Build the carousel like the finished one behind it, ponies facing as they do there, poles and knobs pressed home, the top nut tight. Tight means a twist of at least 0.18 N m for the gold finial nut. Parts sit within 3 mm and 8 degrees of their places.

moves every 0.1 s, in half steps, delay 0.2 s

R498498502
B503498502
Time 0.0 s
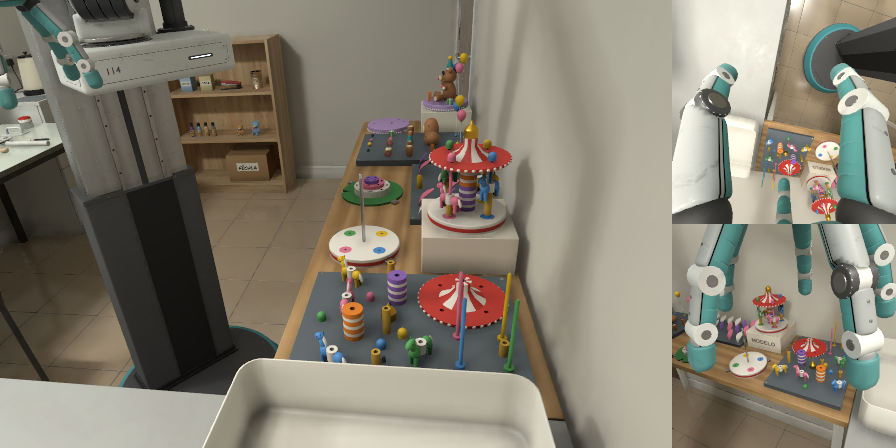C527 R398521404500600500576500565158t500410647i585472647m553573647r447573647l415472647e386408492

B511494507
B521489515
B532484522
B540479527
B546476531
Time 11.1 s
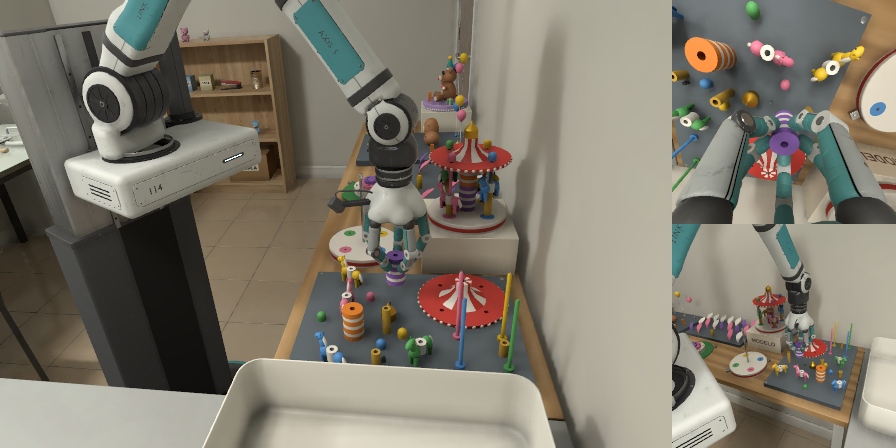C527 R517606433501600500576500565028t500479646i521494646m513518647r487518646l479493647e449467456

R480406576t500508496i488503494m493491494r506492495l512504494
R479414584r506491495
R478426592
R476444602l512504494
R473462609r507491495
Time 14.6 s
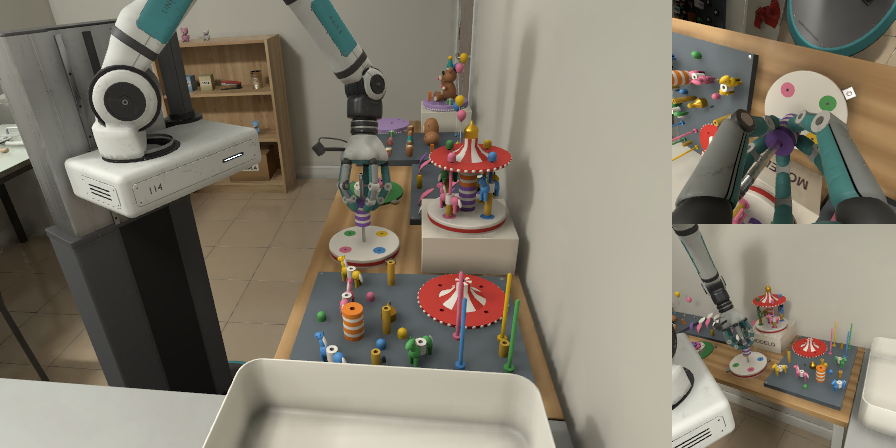C527 R506612484490591459574534558028t500477647i520493646m513518645r486516645l477492648e455472490

R496538497496500499500t500503499i497500499m498498499r502499499l504502498
R496526497t500500499i501500500m500500499r500501500l499500500
R496512497t500499500m500501500
Rm500501500r500501500
Rt500499500i501500500m501501501r500501500l500500499
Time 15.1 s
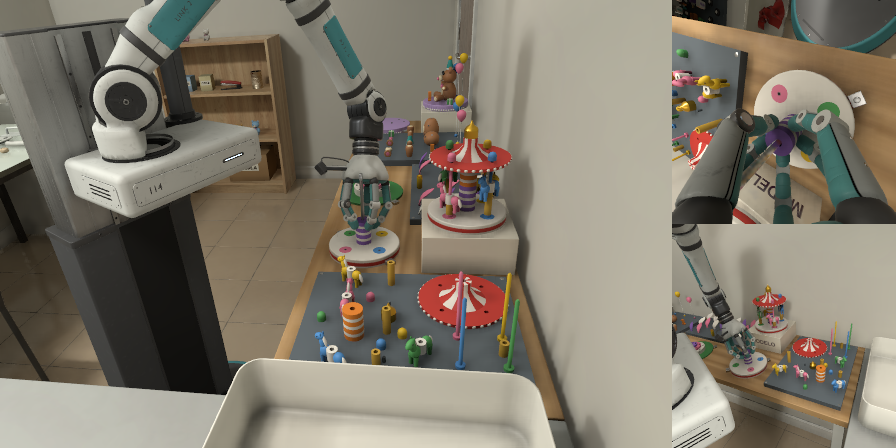C527 R506620484490590457574536557031t500475647i521493646m514518645r485517646l475492648e460478492

Rt500498499i503499500m502503500r498502500l498499499
Rt500496499i504498500m503504500r498503500l497498499
Rt500497500l497498500
Rt500498500i502499500
R498496500m500501501l499500500
R498482500i501500501m499500501r500501501l501501499
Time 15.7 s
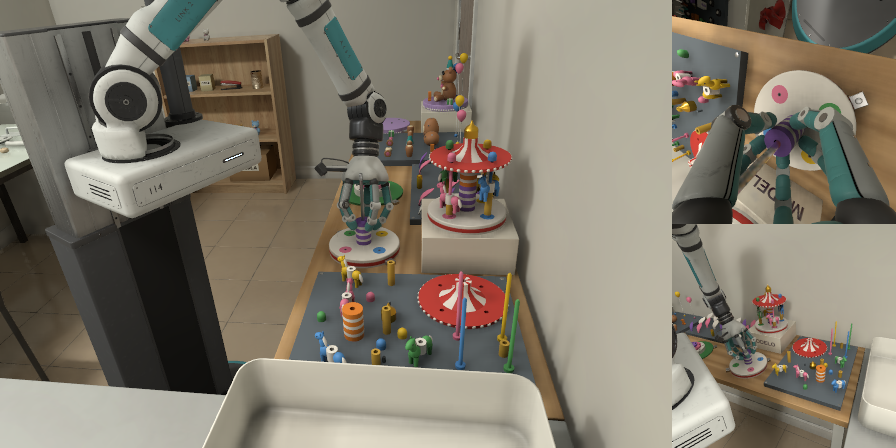C527 R506620484490589456574536557039t500471647i525491646m517522645r483520646l472490647e461478493

R498460500t500501500r500502501
R498426500
R496398499
R496378499
R499372496
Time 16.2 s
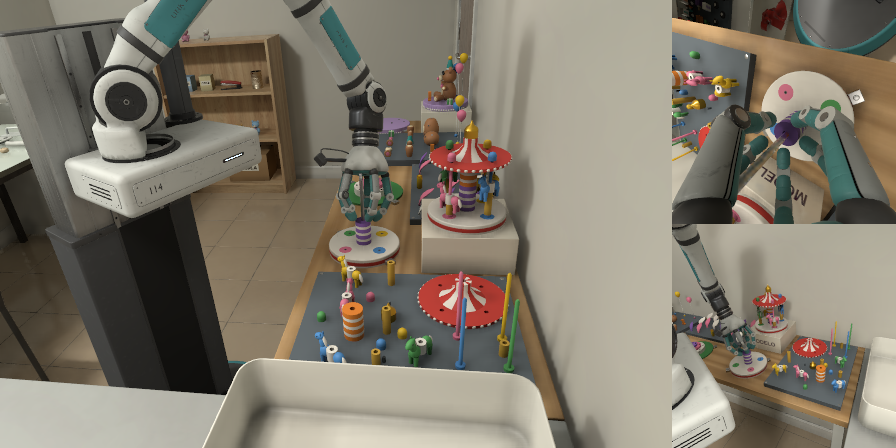C527 R506609484490589456574536557040t500472647i526491647m516523646r483522647l473491647e452470490

R507378479502502500500
R517394454506502499500t500502500i498501500m500499500r501499500l502501500
R531430420512502498500t500506500i495502500m498496500r503496500l505502500
R541468391517502497500t500509500i492503500m496494500r505493500l508503500
R545492377517504495500t500506500i495502500m494492500r506492500l510503500
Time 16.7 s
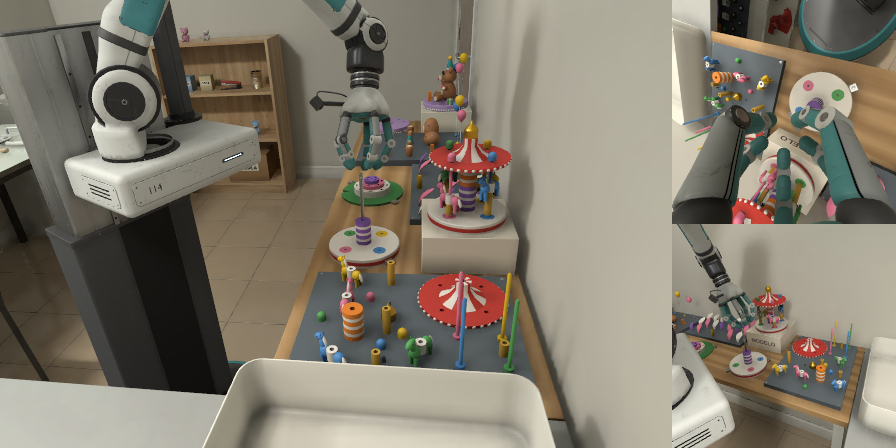C527 R509579478491591460575533558039t500473647i526491647m516522646r484522647l474491647e436459480

R545500377517504495500t500506500i495502500m497497500r503496500l505502500
R547506378517502495500i495502500m497496500r503496500l505502500
R545512377517502495500t500503499i496502498m498498499r502497498l504501498
R545518379517502493500t500507496i489504494m494491495r507491494l511503494
R545524381517502493500t500501500i499500500m499498500r501499500l501500500
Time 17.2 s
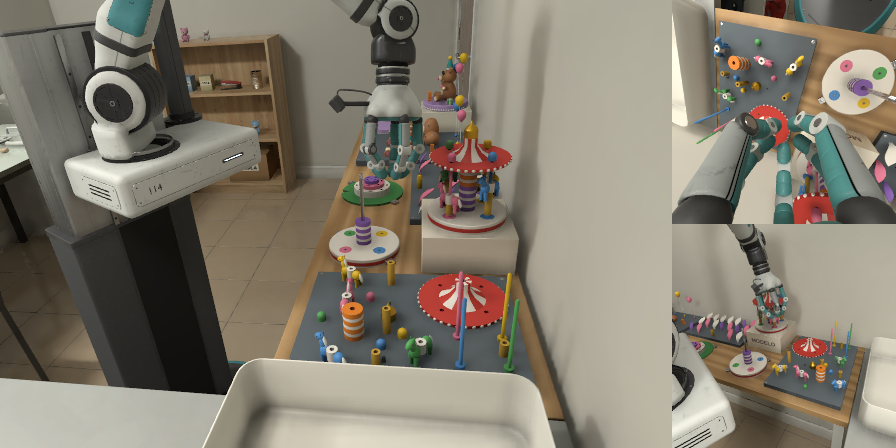C527 R521578446493597476577520560020t500483647i518494647m511515647r489515647l483495647e442461466

R542530383517502495500t500499501m500500501
R542534385517502495500
R541534389515504494500
R538532399515504494500
R526524425511502496500
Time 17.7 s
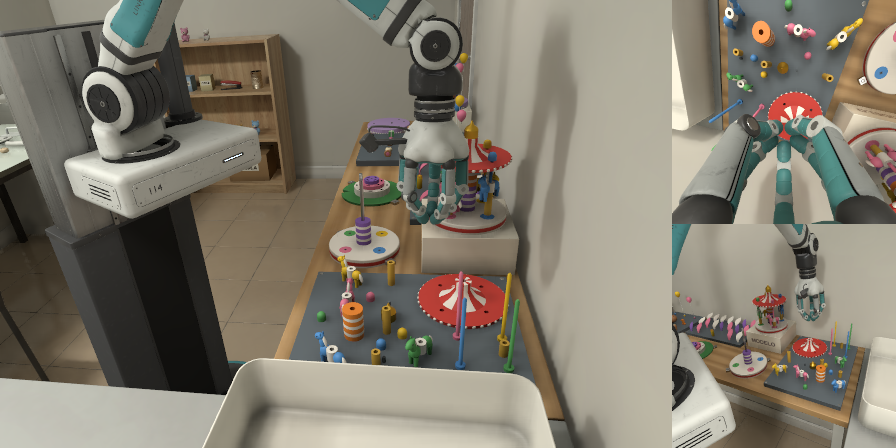C527 R534587415498600493579506560016t500484647i515495647m509513646r491513646l485495646e454473449

R516514452507500497500
R505504481
R499500494
hold
hold
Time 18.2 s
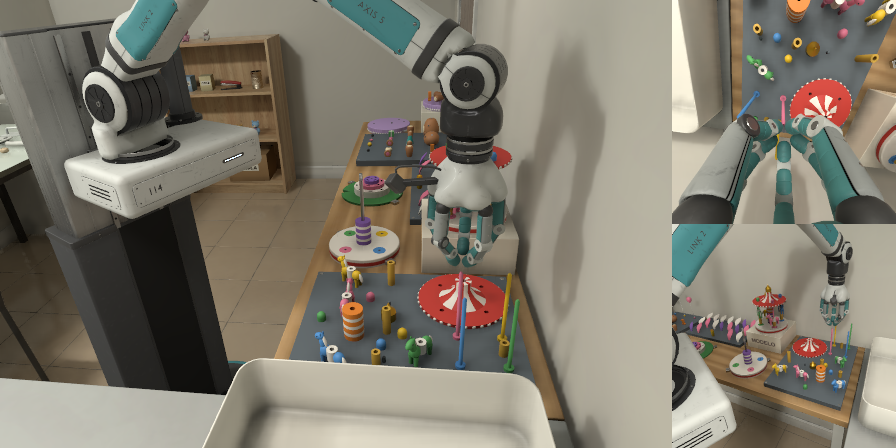C527 R540591401500600501580500560016t500484647i516495647m509513646r491513647l485495647e459480441

R498514502
R498532502498500500500
R498558500
R498574500
R496584499
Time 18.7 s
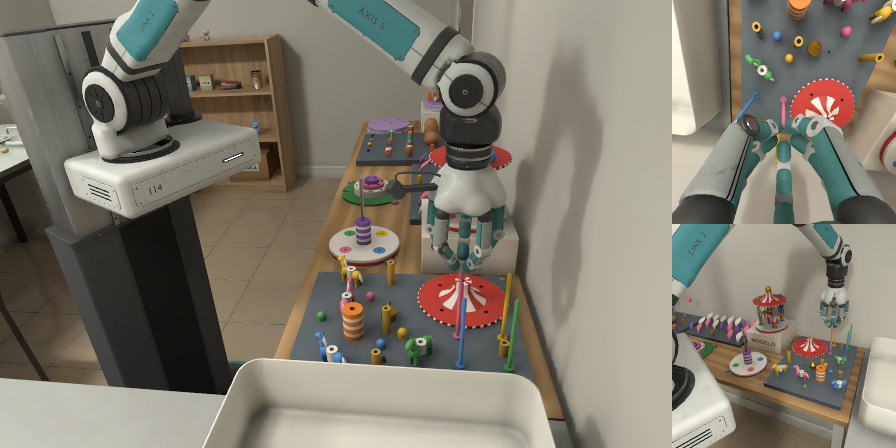C527 R540596401500600500580500560016t500484647i516495647m509513646r491513647l485495647e461483440

R496584499
R496574499
R498560500t500502500i498501500m499499500r501499500l502501500
R498540500t500505500i495502500m498497500r503496500l505502500
R496522501t500505500
